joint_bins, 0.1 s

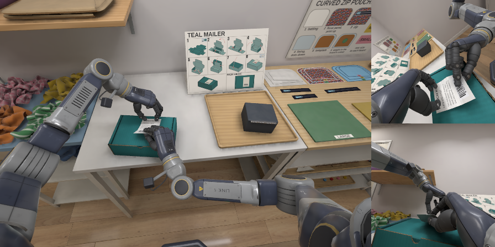R joints 29 38 -108 91 -74 -58 139, 508 85 928, 72 60 -35, 56 -20 80, 0, tips 15 41 124, 17 51 125, 6 45 63, -10 42 56, -22 42 51. L joints 21 69 -57 53 90 -85 -67, 584 73 922, 0 -7 -100, 1 100 -7, 28, tips 14 -25 124, 23 -68 126, 6 -68 126, -10 -40 66, -21 -39 60. Torso joints 553. Base. Head -7 49. Camera 112 -9 1411, 65 -8 -75, -12 -99 0

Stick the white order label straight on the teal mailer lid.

128 128 128 128 128 128 128 0 128 128 128 128 128 128 128 128 128 128 128 128 128 128 128 128 127 128 128 127 129 127 76 128 128 128 128 128 128 128 128 128 128 128 128 128 128 128 128 128 128 128 128 128
